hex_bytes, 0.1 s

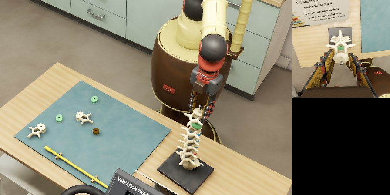R 236 1080 998, -1 100 1, -78 -2 62, 40. Base. Camera 1417, 4 72 70, 100 -5 0

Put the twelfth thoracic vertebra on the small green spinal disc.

7F67FB869800800800BB6800800800
